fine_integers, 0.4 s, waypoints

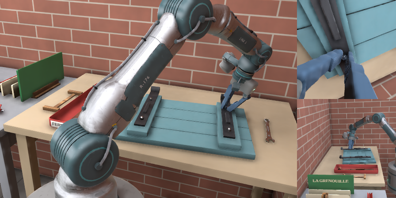R 584 -315 58, 16 27 -95, 46 83 32, 12. Base. Camera -460 -280 518, 88 23 -41, 27 -96 4
58422,-31540,5754,7543,29182,4715,1161,0,0,0

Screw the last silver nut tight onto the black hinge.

58667,-31692,5300,17773,23174,3830,798,0,-38,0
